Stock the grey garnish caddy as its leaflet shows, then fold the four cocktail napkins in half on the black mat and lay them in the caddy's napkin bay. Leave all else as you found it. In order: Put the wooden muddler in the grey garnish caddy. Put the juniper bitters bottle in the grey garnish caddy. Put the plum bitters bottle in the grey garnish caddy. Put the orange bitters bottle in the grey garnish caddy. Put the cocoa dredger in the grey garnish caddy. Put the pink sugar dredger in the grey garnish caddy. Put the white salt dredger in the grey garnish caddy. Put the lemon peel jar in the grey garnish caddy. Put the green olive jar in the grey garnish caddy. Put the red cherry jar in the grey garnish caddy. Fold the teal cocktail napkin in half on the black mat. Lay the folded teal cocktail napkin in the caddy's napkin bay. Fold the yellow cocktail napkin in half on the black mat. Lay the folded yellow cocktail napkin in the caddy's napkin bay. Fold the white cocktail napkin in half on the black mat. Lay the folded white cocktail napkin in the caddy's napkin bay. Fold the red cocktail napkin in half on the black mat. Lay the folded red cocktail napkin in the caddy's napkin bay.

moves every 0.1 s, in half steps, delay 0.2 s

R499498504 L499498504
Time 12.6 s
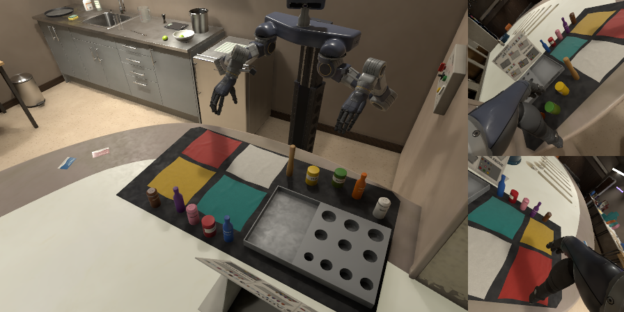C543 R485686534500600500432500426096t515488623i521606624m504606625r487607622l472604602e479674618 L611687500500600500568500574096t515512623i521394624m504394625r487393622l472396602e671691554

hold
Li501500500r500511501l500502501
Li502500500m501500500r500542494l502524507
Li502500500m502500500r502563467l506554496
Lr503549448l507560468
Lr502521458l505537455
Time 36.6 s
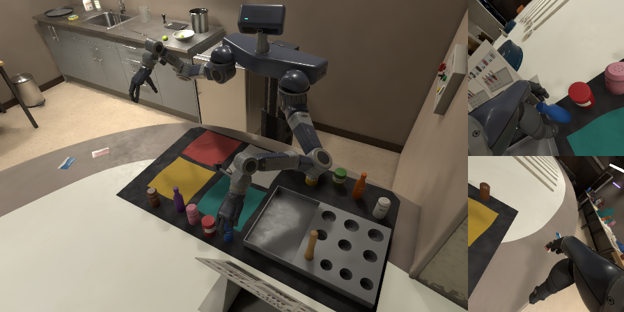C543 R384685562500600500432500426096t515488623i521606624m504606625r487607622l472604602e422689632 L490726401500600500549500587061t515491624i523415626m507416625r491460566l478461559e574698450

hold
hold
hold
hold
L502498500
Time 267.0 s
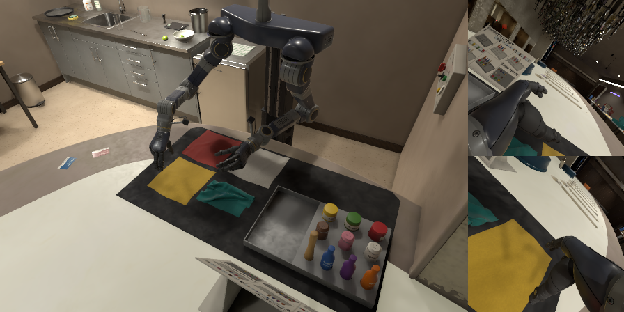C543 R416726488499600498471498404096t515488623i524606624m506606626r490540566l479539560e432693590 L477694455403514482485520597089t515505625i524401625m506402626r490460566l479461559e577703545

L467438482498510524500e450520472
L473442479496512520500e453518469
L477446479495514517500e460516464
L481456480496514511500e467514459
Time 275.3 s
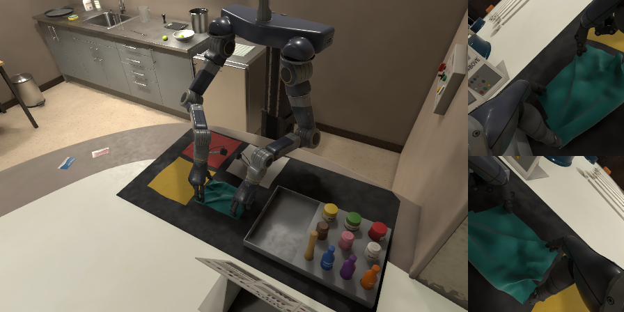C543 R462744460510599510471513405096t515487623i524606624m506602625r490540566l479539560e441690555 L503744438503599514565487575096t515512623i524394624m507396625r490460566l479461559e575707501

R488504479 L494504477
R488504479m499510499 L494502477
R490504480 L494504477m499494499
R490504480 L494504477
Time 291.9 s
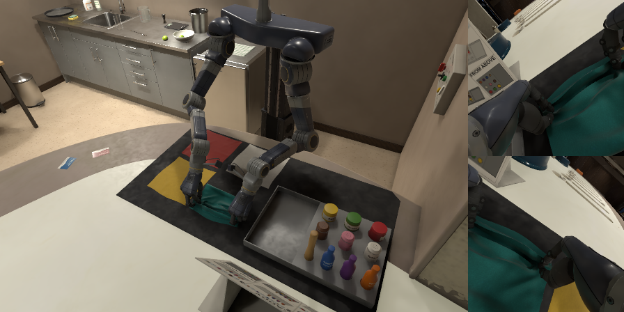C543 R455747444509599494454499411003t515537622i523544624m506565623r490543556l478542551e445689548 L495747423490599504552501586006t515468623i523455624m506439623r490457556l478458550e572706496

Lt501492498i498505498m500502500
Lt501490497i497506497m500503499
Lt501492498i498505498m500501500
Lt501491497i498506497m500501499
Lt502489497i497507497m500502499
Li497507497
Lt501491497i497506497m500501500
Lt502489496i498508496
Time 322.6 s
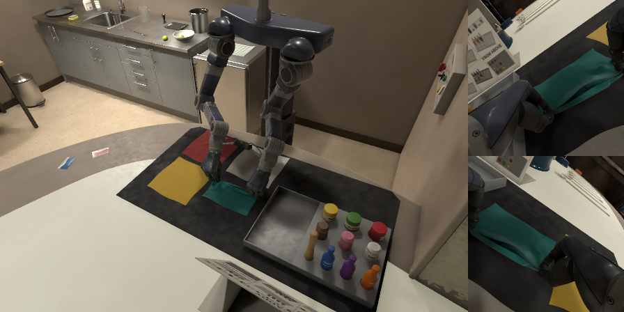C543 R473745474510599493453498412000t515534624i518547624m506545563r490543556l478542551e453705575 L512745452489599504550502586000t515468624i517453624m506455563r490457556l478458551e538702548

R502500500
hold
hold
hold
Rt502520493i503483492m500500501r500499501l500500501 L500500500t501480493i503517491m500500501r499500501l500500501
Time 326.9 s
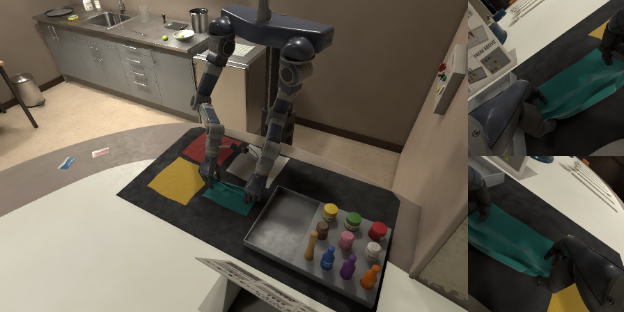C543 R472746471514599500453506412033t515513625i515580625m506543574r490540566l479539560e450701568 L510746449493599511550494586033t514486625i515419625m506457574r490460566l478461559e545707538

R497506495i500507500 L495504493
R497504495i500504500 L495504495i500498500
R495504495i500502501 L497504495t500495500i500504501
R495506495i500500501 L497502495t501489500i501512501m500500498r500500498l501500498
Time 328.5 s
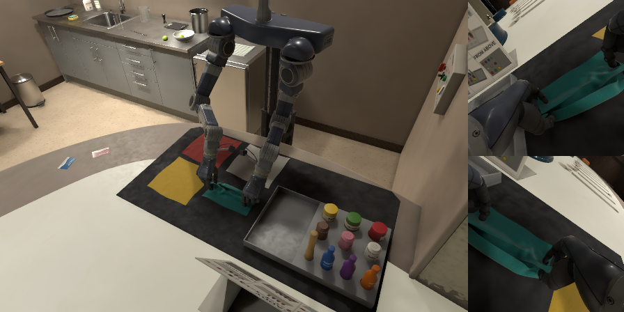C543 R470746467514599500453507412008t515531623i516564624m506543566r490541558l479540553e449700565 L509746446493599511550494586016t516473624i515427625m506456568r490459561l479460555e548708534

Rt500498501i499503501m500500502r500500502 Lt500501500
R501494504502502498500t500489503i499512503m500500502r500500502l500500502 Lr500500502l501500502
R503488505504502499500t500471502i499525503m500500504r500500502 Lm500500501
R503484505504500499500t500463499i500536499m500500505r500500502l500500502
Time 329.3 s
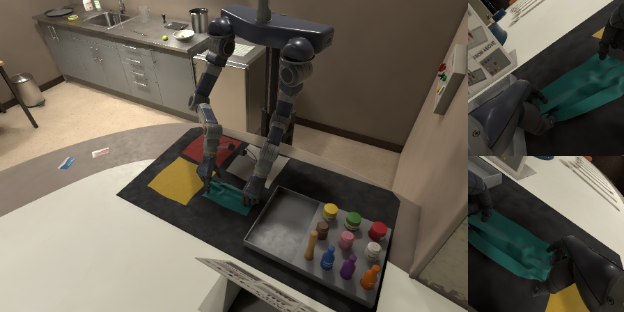C543 R470743468516599503453510412068t515491624i515604624m507543574r490541564l478540557e448699564 L509746446493599511550494586017t516473624i515427625m506456572r491459564l479461558e548708534

R504494509504500499500r500499501l501499501
R504498509i500500501r500499501
R504498509 Lr500500501
R506498509
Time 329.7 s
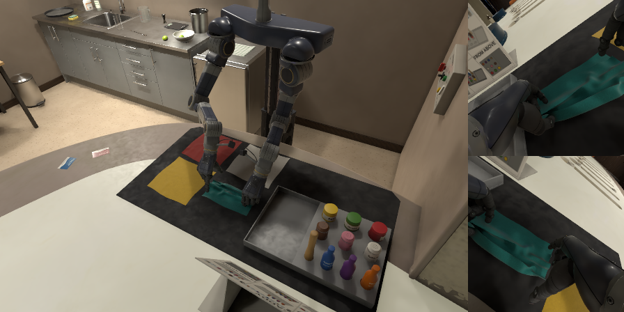C543 R471741470517598506453514413072t515488623i515606623m507543574r490541565l478540559e448699564 L509746446493599511550494586017t516473624i515427625m506456573r491459564l479461558e548708534

R506498509
R506498511
R506498511
R504498509
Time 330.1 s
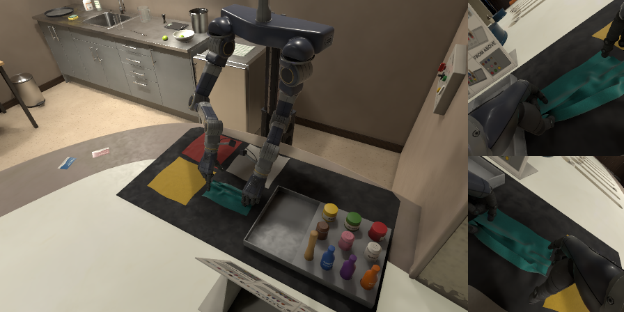C543 R472741472517598506453514413072t515488623i515606624m507543574r490540566l479539559e448699565 L509746446493599511550494586017t516473624i515427625m506456573r491459565l479461558e548708534

R504500509
R504500511
R506498511
R506498509
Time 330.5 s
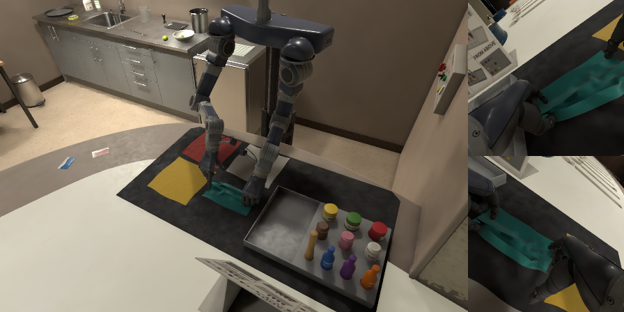C543 R473741473517598506453514413072t515488623i515606624m507543574r490540566l479539559e449700566 L509746446493599511550494586017t516473624i515427625m506456573r491459565l479461558e548708534

R506498509
R504498509
R504498509
R506498509
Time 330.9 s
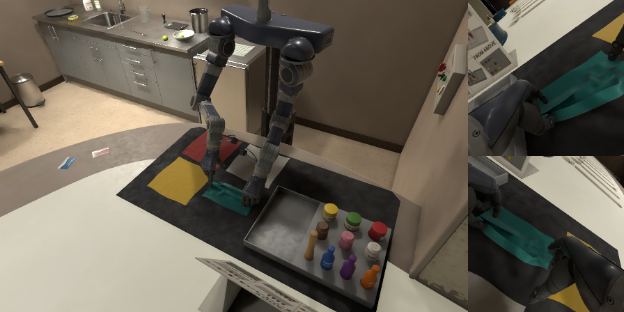C543 R474740475517598506453514413072t515488623i515606624m507543574r490540566l479539559e450701568 L509746446493599511550494586017t516473624i515427625m506456573r491459565l479461558e548708534

R506498509
hold
hold
hold
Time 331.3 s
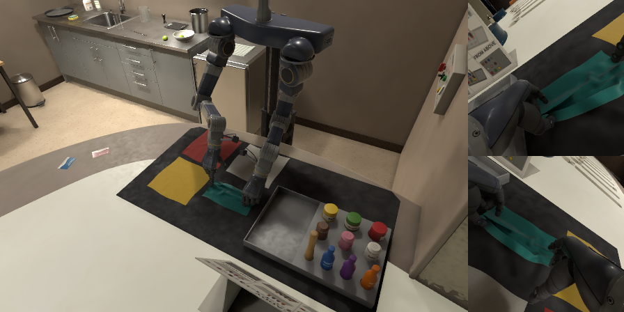C543 R475740477518598506453514413072t515488623i515606624m507543574r490540566l479539559e451702569 L509746446493599511550494586017t516473624i515427625m506456573r491459565l479461558e548708534

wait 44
R499502496
R496504489
R494504487
R496506487
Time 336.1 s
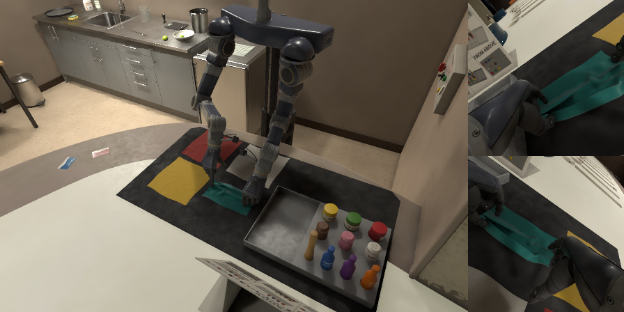C543 R475741476517598506453514413072t515488623i515606624m507543574r490540566l479539559e450702568 L509746446493599511550494586017t516473624i515427625m506456573r491459565l479461558e548708534

R499510494
R500512498
R500512500
R500510500e494498499
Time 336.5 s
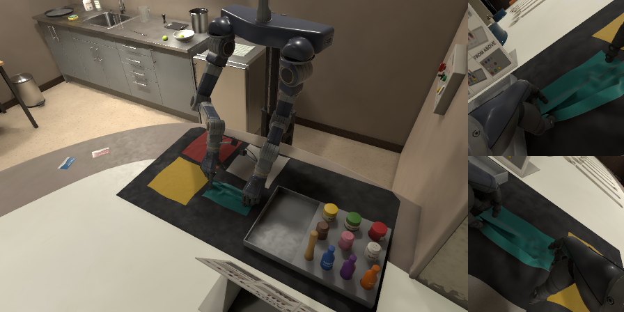C543 R474743474517598506453514413072t515488623i515606624m507543574r490540566l479539559e450701567 L509746446493599511550494586017t516473624i515427625m506456573r491459565l479461558e548708534

R502506502
hold
hold
hold
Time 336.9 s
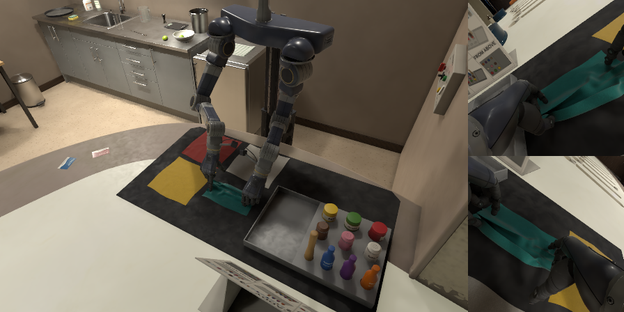C543 R474744474517598506453514413072t515488623i515606624m507543574r490540566l479539559e449701567 L509746446493599511550494586017t516473624i515427625m506456573r491459565l479461558e548709534

hold
R500502500
R500504500
R502504502
R502504502
L501502504
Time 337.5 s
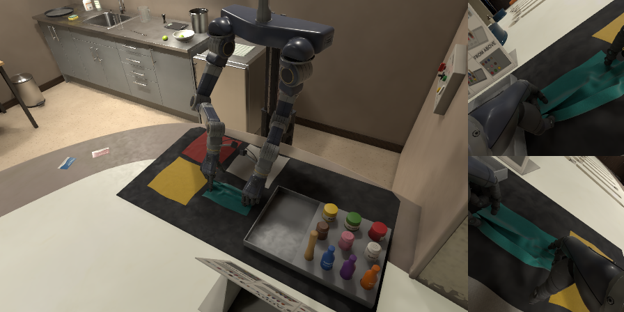C543 R474745474517598506453514413072t515488623i515606623m507543574r490540566l479539559e450701567 L509746446493599511550494586017t516473624i515427625m506456573r491459565l479461558e548709534

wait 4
Lt500501501
R498502498 Lt499510502i499492501l500500501
R497502493 Lt499526502i499481501m500500501
R496502491i501500500 L500504502t500533499i500470499r499501501
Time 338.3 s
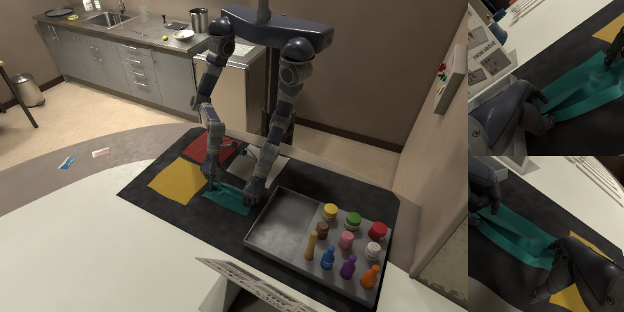C543 R474745474517598506453513413072t515488623i515606624m507543574r490540566l479539559e450701568 L509746446493599511550494586018t515474625i515427626m506456573r491459565l479461558e548709534

R494502491 Lt500527496i500472497m500500501
R494502489i501501499 Li501476494
R494504491 Lt500506498i501485494
R494504491i500501499
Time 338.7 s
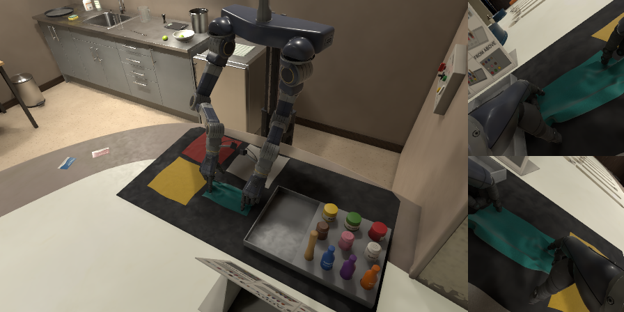C543 R473745472517598506453513413071t515488623i516603624m507543574r490540566l479539559e449700566 L509746446493599511550494586066t515508624i515399625m506456574r490460566l479461559e548709534

R495502493i500501500
R495502493i499499501
R494502491i499497501 Li500497498
R494504491i500497501
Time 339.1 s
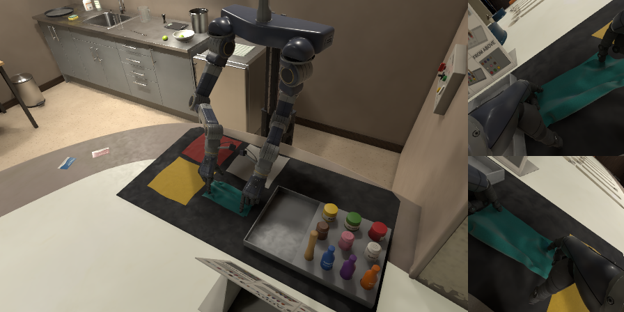C543 R472745469517598506453513413069t515488623i516601625m507543574r490540566l479539559e448699564 L509746446493599512550494586074t515512623i516390622m506456574r490460566l479461559e548709534

R494504491i500499500 Li500498499
R493504493i500501500 Li500499499
R495502493i500502500 Li500499500
Li500499500
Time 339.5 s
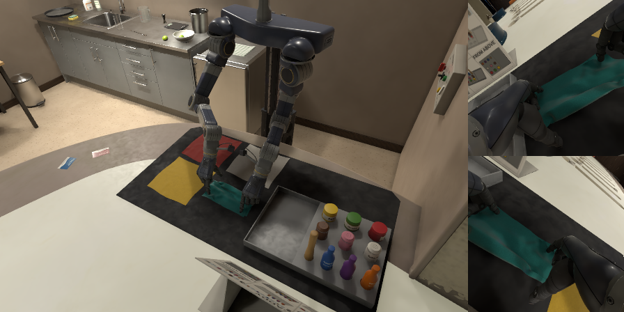C543 R471745467517598505453513413066t515488623i515594626m507543574r490540566l479539559e448698562 L509746446493599512550494586073t515512623i515391622m506456574r490460566l479461559e548709534

R498504500 Li500501500
Li500502501
Ri500504499 Li500502501
hold
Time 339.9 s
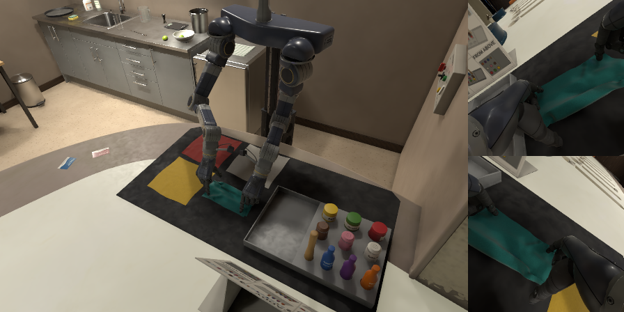C543 R470745466517598506453513413066t515488623i515594627m507543574r490540566l479539559e448698561 L509746446493599511550494586073t515512623i515392623m506456574r490460566l479461559e548709534

Ri500505499 Li500502501
hold
Ri500505499 Li500503501
hold
Ri500504499 Li499504501
Ri500504499
Li500503501
Li500503501
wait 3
Ri500502500 Li500504501
hold
hold
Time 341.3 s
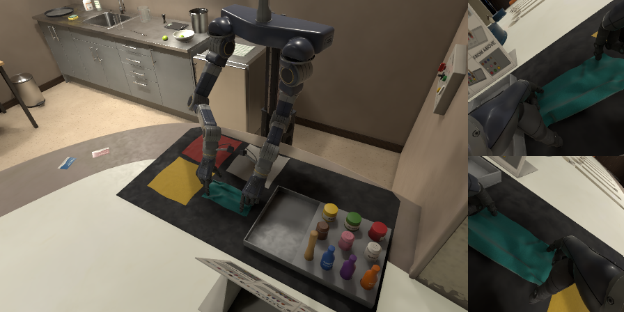C543 R470745466517598506453513413067t515488623i516597626m507543574r490540566l479539559e448698561 L509746446493599511550494586072t515512623i515394623m506456574r490460566l479461559e548709534

Li500504501
Ri500503499 Li500505501
Ri500504499 Li501506502
Li501507502
Ri500504499 Li501508502
Ri500504499 Li500508502
Li500508502
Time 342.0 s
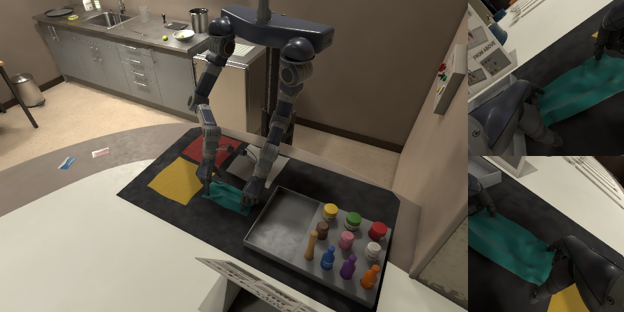C543 R470745466517598505453513413068t515488623i516598626m507543574r490540566l479539559e448698561 L509746446493599511550494586069t515512623i516399625m506456574r490460566l479461559e548709534

Li500508502
Li500508502
Ri500503499
Ri500504499
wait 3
Ri499502499 Li500505501
hold
hold
Li500504501
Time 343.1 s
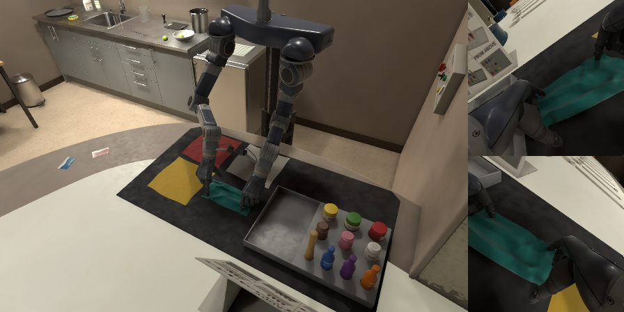C543 R470745466517598506453513413069t515488623i516600625m507543574r490540566l479539559e448698561 L509746446492599511550494586068t515512623i516403626m506456574r490460566l479461559e548708534

hold
Ri500501500
Ri500500499 Li500503500
Ri500499500
Li500502500
Ri500498501
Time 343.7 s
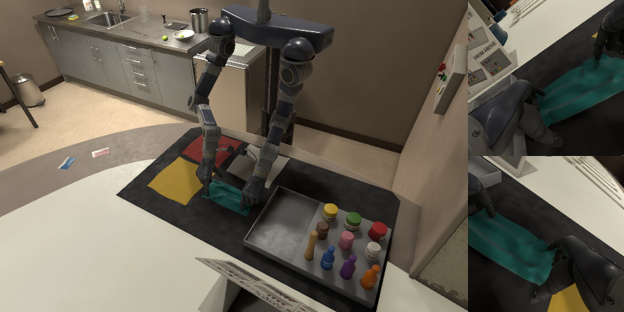C543 R470745466517598506453513413069t515488623i515600624m507543574r490540566l479539559e448698561 L509746446492599511550494586068t515512623i515402626m506456574r490460566l479461559e548708534

Ri500497501 Li500503501
hold
Ri500496501 Li500504501
hold
Ri500496501
Ri499496501
Ri499495501
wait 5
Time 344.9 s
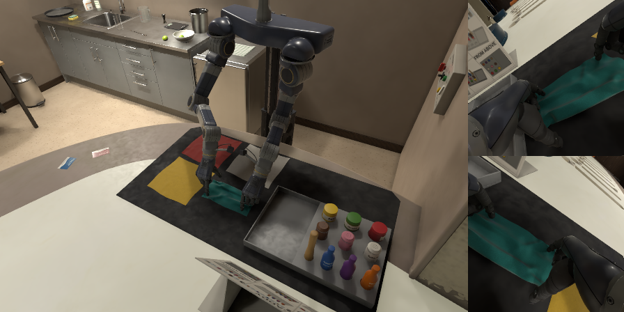C543 R470745466517598505453513413067t515488623i515597626m507543574r490540566l479539559e448698561 L509746446492599511550494586068t515512623i515402626m506456574r490460566l479461559e548708535

Ri500496501
hold
hold
Ri501497501
hold
hold
Ri500498500
Ri500499500
Ri500500499
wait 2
Ri500498501
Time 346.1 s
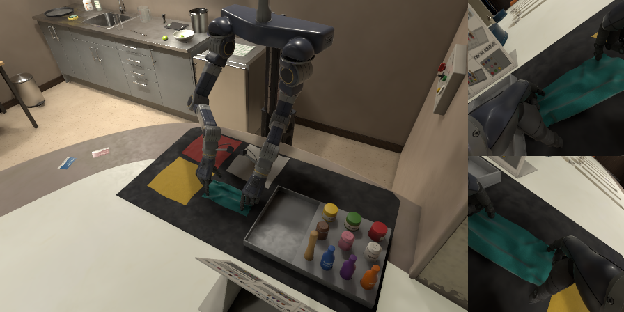C543 R470745466517598505453513413068t515488623i516598625m507543574r490540566l479539559e448698561 L509746446492599511550494586068t515512623i515402626m506456574r490460566l479461559e548708535

Ri500497501
Ri500496501
Ri500496501
Ri500496501
hold
R501500504t500508502i500493502 L502502502t500490502i500508502
R501486504i500495501 L502494502t500482502i500513500
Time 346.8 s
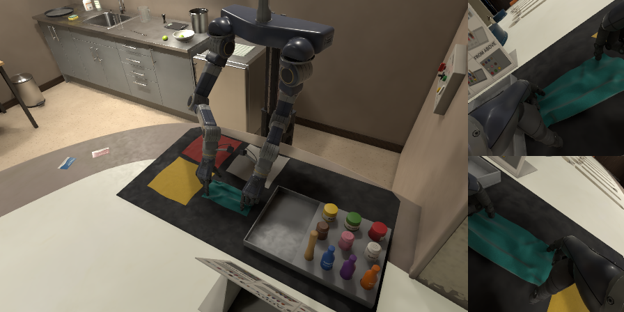C543 R470745466517598505453513413067t515488623i515597626m507543574r490540566l479539559e448698561 L509746446492599511550494586068t515512623i515402626m506456574r490460566l479461559e548708535

R501470504t500514503i500490501m500500498r500500498l500500498 L503486505t500484501i500511499
R496452501t500502500i500504499m500500501r500500501l501500500 L501476504t500488500
R487446504t500509501i500496500m500500499r500500499l500500499 L500470502t500489500i500507500
R470456509t500497499i500507499m500500501r500500501l500500501 L497470506t500488500i500513500
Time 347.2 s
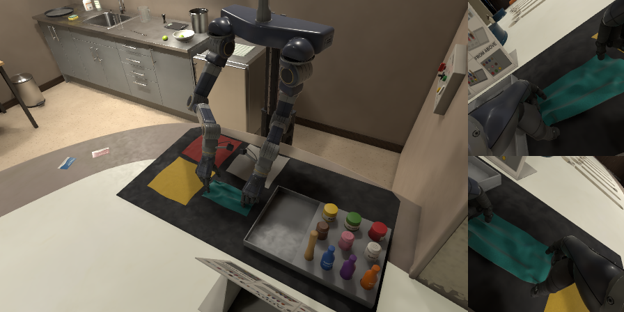C543 R469739466517598506453514413052t515500626i515590627m507543573r490540565l479539558e447697560 L509743446493599512550494586044t515494624i515414625m506456574r490460566l479461559e549709533

R451474513498500502500t500501500i500499500 L492472511t500489500
R430486517495500503500t500494499i500506499e480500533 L485482515498500498500t500491500i500505500
R419494521495500503500t500502500i500497500m500500499r500500499e478502539 L480492521497500495500t500500499i500503500
R415498521495500503500t500509501i500492501m500500497r500500497l501500497e482504539 L477496524495500495500t501490498i501515497m500500498r500499498l500500499
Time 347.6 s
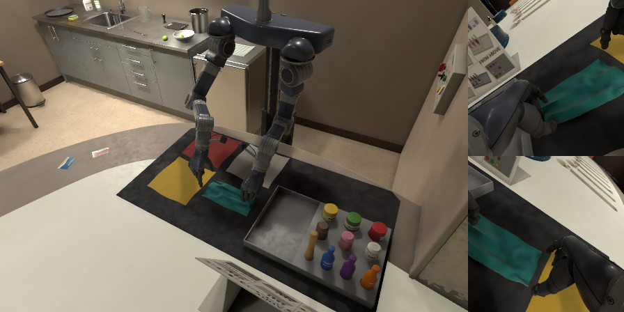C543 R461733468516599505453512413053t515500625i515593627m507543574r490540566l478539559e444696562 L507738447493599511550493586026t515482625i515426625m506456574r490460566l479461559e551709532

R415498521493500503500t500512501i500489501m500500497e485502536 L477498524t500499500i500503500m499500500r501500500l500501500
R415496521t500495499i500507499m500500502r500500501l500500501 L478500522496498497500t501487498i501510498m500500499r500500499l500500499
R415496521495500503500l500500502 L479502523497498495500t499502501i499494501m500500501r500500501l500500501
R415496521493500503500 L479502523497500495500e488494520
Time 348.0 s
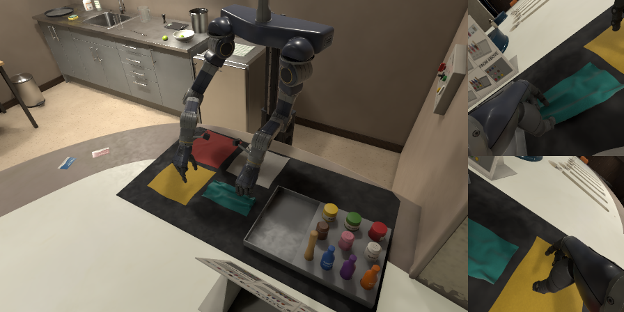C543 R440732473515599501453508412044t515506626i515587627m507543572r490540564l479539557e440697572 L502737452496600508549494587014t515475624i516434625m506456573r490460565l478461559e548708537

R415498521495500503500r500500501l500500501 L478500522496500497500
R415496519495500503500 L478500522496500497500t500502500
R417496519495500503500 L479500523496500497500
R428496517495500503500 L482500519496500497500
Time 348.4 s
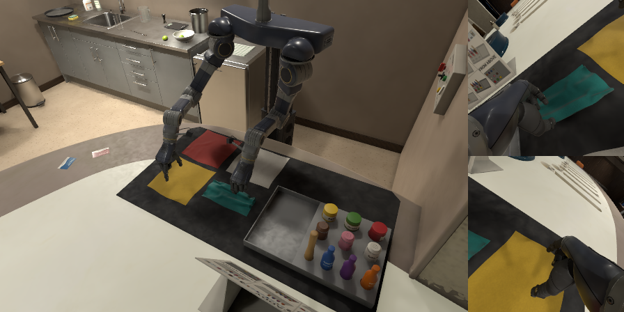C543 R423732476513599498453504412058t515497625i515597626m507543574r490540566l478539559e437696577 L497738456499600506549495587019t515477624i515430625m506456574r490460566l478461560e546707541

R440496515495500503500e483488513 L485500515496500497500
R457498512 L492500513498500498500
R470498507498500502500 L494500509
R485498503
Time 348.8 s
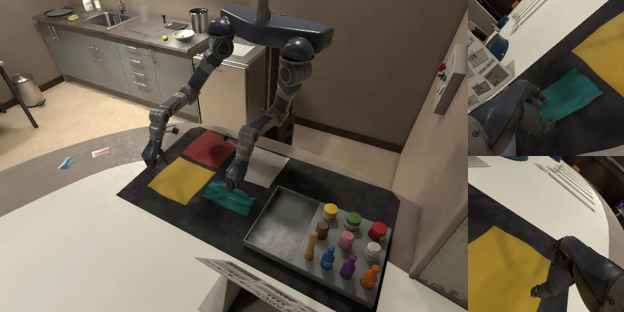C543 R407731480511599494453500412058t515497625i515597626m507543574r490540566l478539560e433694580 L493738460502600504549496587019t515477624i515429625m506456574r490460566l478461560e546705544

L502500502
hold
hold
hold
hold
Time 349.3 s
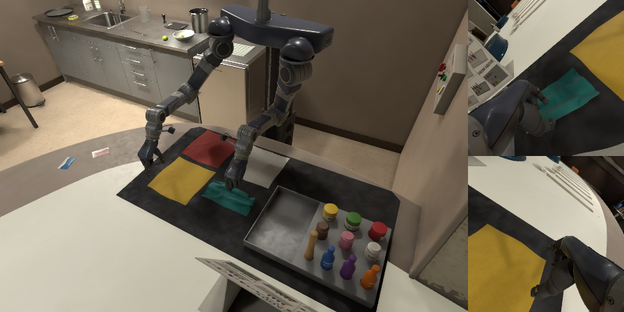C543 R405731480511599493453499412058t515497625i515597626m507543574r490540566l478539560e433694581 L493738460502600504549496587019t515477624i515429625m506456574r490460566l478461560e545705544

hold
R504498499 L502500498
hold
R504498501 L504500501
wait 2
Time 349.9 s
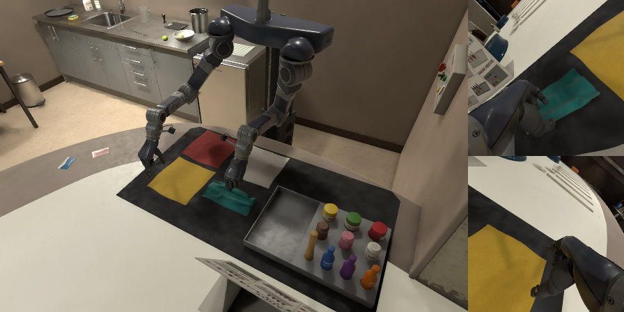C543 R405731480511599494453499412058t515497625i515597626m507543574r490540566l478539560e433694581 L493738460502600504549496587019t515477624i515429625m506456574r490460566l478461560e546705544

L502508502498500500500
L502516502
L504520503498500502500
L504520503
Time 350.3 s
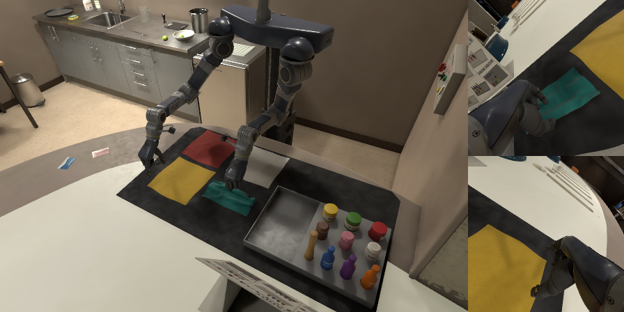C543 R405731480511599494453499412058t515497625i515597626m507543574r490540566l478539560e433694581 L493740460502600503549496587019t515477624i515429625m506456574r490460566l478461560e546705545

L503520505498500502500
L503520505496500501500
L504516503
L504510503
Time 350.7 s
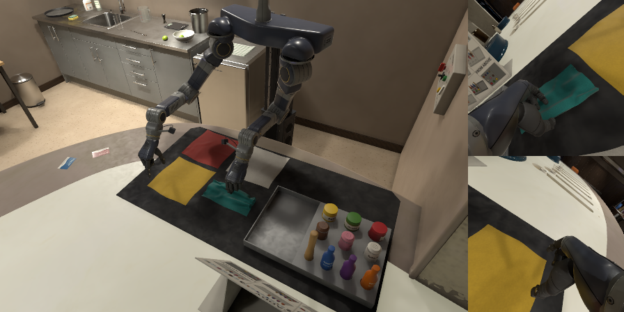C543 R405731480511599494453499412058t515497625i515597626m507543574r490540566l478539560e433694581 L493744461501600502549498587019t515477624i515429625m506456574r490460566l478461560e546704547

hold
L502502500
hold
hold
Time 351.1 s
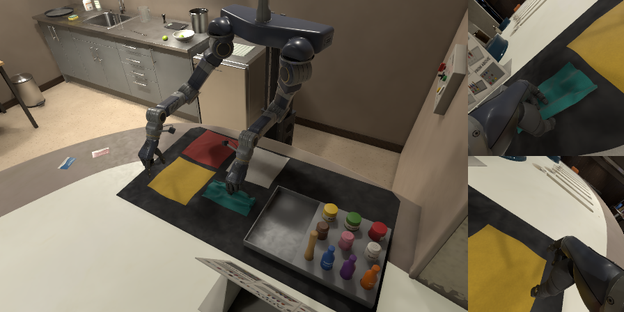C543 R405731480511599494453499412058t515497625i515597626m507543574r490540566l478539560e433694581 L493746461501600501549499587019t515477624i515429625m506456574r490460566l478461560e546703549

hold
hold
hold
L502502500
hold
L504502501
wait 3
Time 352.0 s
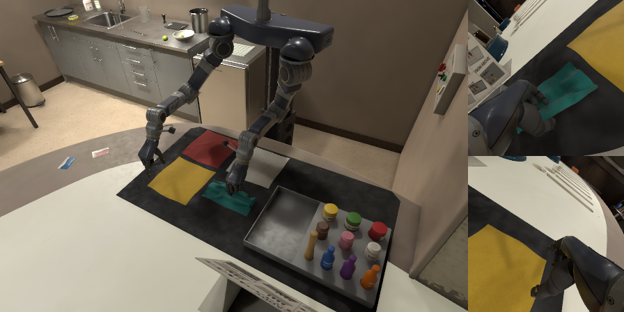C543 R405731480511599493453499412058t515497625i515597626m507543574r490540566l478539560e433694581 L493746461500600500549500587019t515477624i515430625m506456574r490460566l478461560e546703549

Lt500495500i500504500
hold
Li500504500
Lt500496500i500505500
hold
L504504503t500496500i500505500
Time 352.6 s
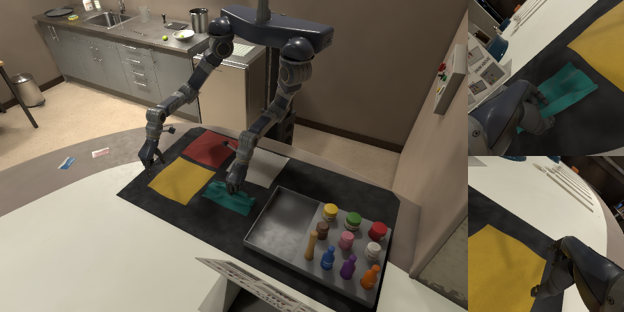C543 R405731480511599494453499412058t515497625i515597626m507543574r490540566l478539560e433694581 L493746460500600500549500587014t515473624i515432625m506456574r490460566l478461560e546703549

Lt500497500i500506500
Lt500497500i501506500
L504504503t500497500i501508499
Lt500496500i501508499
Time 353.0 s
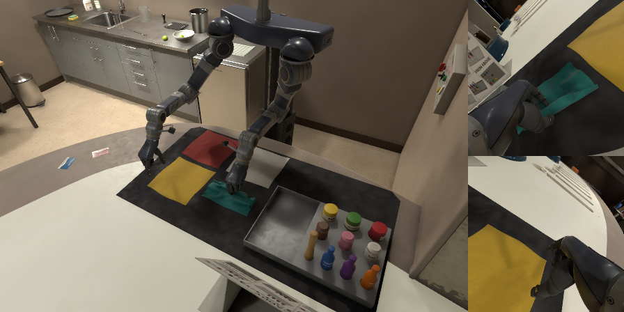C543 R405731480511599493453499412058t515497625i515597626m507543574r490540566l478539560e433694581 L493746460500600500549500587007t515468624i515435626m506456574r490460566l478461560e546703549

L502502502i501507499
L502502502t500496500i501506500
Lt500496500i501505500
L504504503t500496500i501506500
